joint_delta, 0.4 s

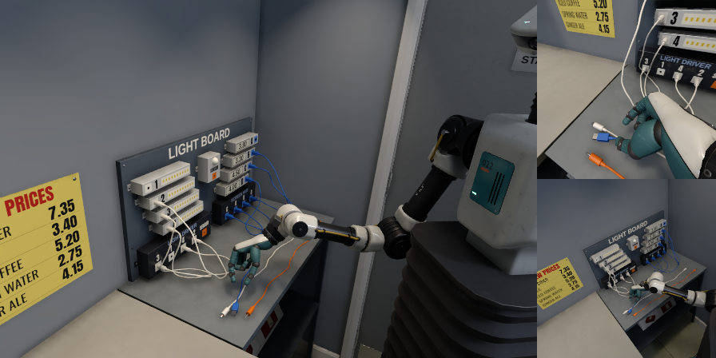R joints 11 9 93 20 -57 37, 551 -224 65, 23 54 -81, 90 -43 -3, 12, tips 15 27 125, 15 66 126, 7 43 74, -10 40 66, -21 39 60. Torso joints 457. Base. Camera 631 581 701, -16 -91 -38, -99 15 6

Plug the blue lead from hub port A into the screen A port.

R508501472550515427501t500499500i500500500m500500500r500500500l500500501 B500500500
